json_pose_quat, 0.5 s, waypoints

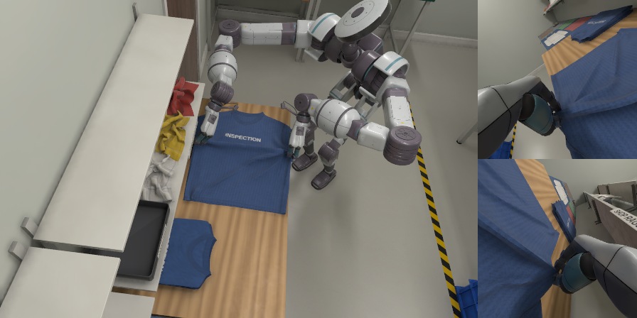R 907 -188 863, 38 -31 -87, 71 70 7, 0, tips 22 53 151, 30 72 155, 6 67 152. L 606 137 862, 1 0 -100, -73 -69 -1, 0, tips 22 -51 151, 30 -70 154, 6 -67 152. Base. Camera 1510 696 2194, -41 -41 -81, -77 64 7
{"right": {"position": [0.907, -0.188, 0.863], "rotation": [0.246, 0.382, 0.888, -0.069], "gripper": 0.000, "thumb": [0.022, 0.053, 0.151], "index": [0.030, 0.072, 0.155], "middle": [0.006, 0.067, 0.152]}, "left": {"position": [0.606, 0.137, 0.862], "rotation": [0.004, -0.919, 0.395, -0.004], "gripper": 0.000, "thumb": [0.022, -0.051, 0.151], "index": [0.030, -0.070, 0.154], "middle": [0.006, -0.067, 0.152]}, "base": [0.000, 0.000, 0.000]}

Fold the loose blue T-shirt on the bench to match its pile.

{"right": {"position": [0.862, -0.178, 0.933], "rotation": [0.209, 0.419, 0.882, -0.057], "thumb": [0.024, 0.069, 0.145], "index": [0.029, 0.057, 0.149], "middle": [0.006, 0.064, 0.151]}, "left": {"position": [0.583, 0.171, 0.933], "rotation": [0.004, -0.903, 0.429, -0.002], "thumb": [0.024, -0.069, 0.144], "index": [0.029, -0.055, 0.149], "middle": [0.006, -0.063, 0.151]}}
